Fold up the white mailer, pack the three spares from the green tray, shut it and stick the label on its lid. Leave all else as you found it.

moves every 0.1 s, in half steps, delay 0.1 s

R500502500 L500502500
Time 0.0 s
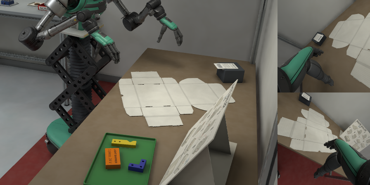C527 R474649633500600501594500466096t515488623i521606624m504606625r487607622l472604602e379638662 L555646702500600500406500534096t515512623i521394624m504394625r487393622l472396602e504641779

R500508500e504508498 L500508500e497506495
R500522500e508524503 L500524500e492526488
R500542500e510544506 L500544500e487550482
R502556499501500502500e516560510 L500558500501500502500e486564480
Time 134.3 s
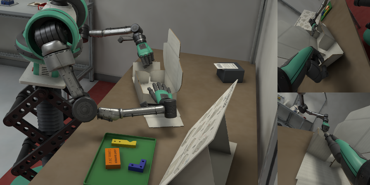C527 R533688590485580558502442581028t552605574i527643597m505653602r482645598l460622586e462662531 L523676674527596491486514598000t517468605i520453603m506456570r490460562l479460556e432647723

Rl499502495 L504504498500500500500t502488493i503513492m500500497r500500497l500500498
Rt501498502l499502495 L505504496504502503500t502488492i503514490m500500497l500500498
Rt500498503l500499498 L505506488512502510500m500500497r500499497l500499498
Rl500500499 L508506476525506519500
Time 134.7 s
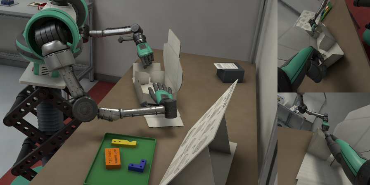C527 R533688590484580558503442582027t551606573i527643597m505653602r482645598l459625580e463662531 L523676673526596491487512598000t517467607i520452606m507456566r490460559l479460553e432647723

Rt499499504l500499501 L510508462541508529500m500499497l500499498
Rl499500501 L511510450552510534500r499499498
Rt499498504l500499503 L511514446560510535500
Rt498498504l500499503 L510506444561508526500
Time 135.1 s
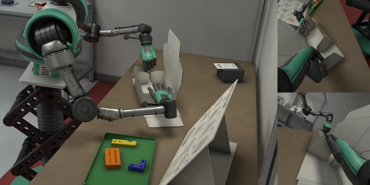C527 R533688590483580557503442582027t552606573i527643597m505653602r482645598l459625580e463662531 L524677667508598519492482598000t517467607i520453606m507455563r490458557l478459551e448645721

L511494441562506514500
Rt502496505l500499503 L510476448548502503500i504515487r500499500l500499500e584474452
R496530502l500498503 L508462456530500494500e558464478
Rt503496504 L506460471513498489500e532464502
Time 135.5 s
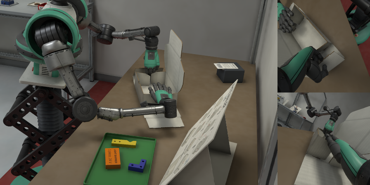C527 R533688590484580558503442581028t549606574i527643597m505653602r482645598l460625582e463662531 L525673660501584554497447584000t518467608i520453607m507455563r490458556l478458551e468643709

Rt502497503 L504468480500500491500e515474508
L504482489496500495500e506484508
Rt502498503l499498503 L502492495496500497500
L503502496
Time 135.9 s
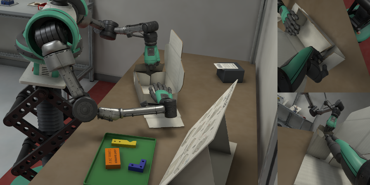C527 R533688590484580557503442582028t548605575i527643597m505653602r482645598l460624583e463662531 L526667657506583555493445583000t518467608i520453607m507455563r490457556l478458551e472637710

hold
Rt502498502l500497503
Rl500497503 Lt500489492i504515486
Rt503498502 L505502496499500498500
L505494488496500495500
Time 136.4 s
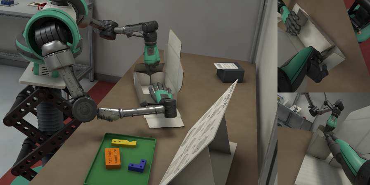C527 R533688590485580557503442582027t548606574i527643597m505653602r482645598l460622586e462662531 L525667657506583555493445583000t518467608i520453607m507455563r490457556l478458551e472637710

L508482480491502491500
L510470471484502486500
Rt503497503 L513466463485504483500
Rl499499501 L514470455488504484500
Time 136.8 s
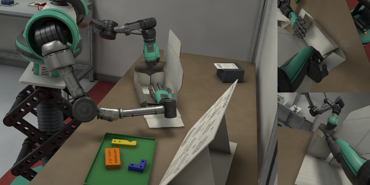C527 R533688590485580558503442582027t549606574i527643597m505653602r482645598l460622586e462662531 L526662652513586549489452587000t518467608i520453607m507455563r490457556l478458551e472637710

Rt504497503 L515480453495504489500
L513492458502502495500
Rl499500501 L509500469508502498500
L507504483
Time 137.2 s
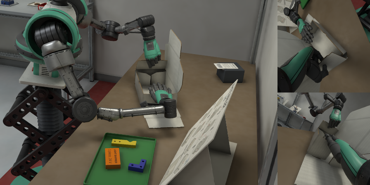C527 R533688590485580558503442582027t549606574i527643597m505653602r482645598l460622586e462662531 L528658644519586547488455588000t518467608i520453607m507455563r490457556l478458551e475637707

Rt504496503
Rl499497503
Rl500496505
Rt505497503 Lt499491494i503512490
Rl499498502 Lt498493498i502511493m500500502
Rt504498503l499499500 Lt500501507i498495511m499503515r500500501
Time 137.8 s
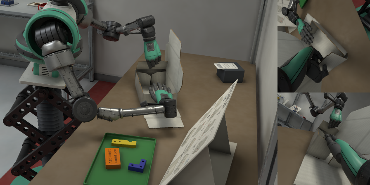C527 R533688590485580558502442582028t549605574i527643597m505653602r482645598l461622586e462662531 L528658643520585548488453588000t518467608i520453607m507455563r490457556l478458551e477637705

Rt502498502 Lt497521517i499466521m498485548r500501504l501501502
Lt498538515i502450518m498456558l501501503
Rt503498501l498500499 Lt494536508i504454506m499443544r500501505l501502504
Rt503498501l498501498 Lt499524500i505476498m501456517l501502506
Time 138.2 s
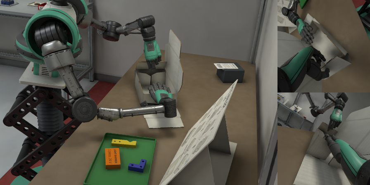C527 R533687590486581557502442582028t549605575i527643597m505653602r482645598l461621587e462662531 L528658643520585548489453588037t516486624i518423628m505445609r490458559l478459553e477637705

Lt500512498i503487497m502478502
Rt503499502 Lm502487500r500500502l500501504
Rt503499502l499500498 Lm501492499r500500502
Rt502499502l499500498 L504504500t500497501i501500500m500501499r500501503
